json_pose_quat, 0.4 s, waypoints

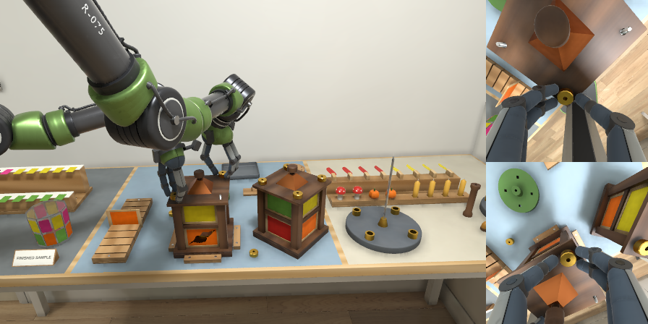R 584 -17 194, 2 -6 -100, 26 -96 6, 26, tips 0 -22 145, 12 21 147, -12 21 147. L 421 -7 194, 2 5 -100, -27 -96 -6, 25, tips 0 21 144, 12 -21 146, -12 -21 146. Base. Camera -35 -636 624, 69 59 -42, 64 -77 -4
{"right": {"position": [0.584, -0.017, 0.194], "rotation": [0.029, 0.991, 0.134, 0.004], "gripper": 0.026, "thumb": [0.000, -0.022, 0.145], "index": [0.012, 0.021, 0.147], "middle": [-0.012, 0.021, 0.147]}, "left": {"position": [0.421, -0.007, 0.194], "rotation": [0.027, -0.990, 0.137, -0.004], "gripper": 0.025, "thumb": [0.000, 0.021, 0.144], "index": [0.012, -0.021, 0.146], "middle": [-0.012, -0.021, 0.146]}, "base": [0.000, 0.000, 0.000]}

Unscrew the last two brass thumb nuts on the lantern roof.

{"right": {"position": [0.586, -0.017, 0.194], "rotation": [0.027, 0.978, -0.209, -0.005], "gripper": 0.028, "thumb": [0.000, -0.023, 0.145], "index": [0.012, 0.022, 0.147], "middle": [-0.012, 0.022, 0.147]}, "left": {"position": [0.420, -0.006, 0.193], "rotation": [0.024, -0.886, 0.463, -0.012], "gripper": 0.027, "thumb": [0.000, 0.023, 0.145], "index": [0.012, -0.022, 0.146], "middle": [-0.012, -0.022, 0.146]}}
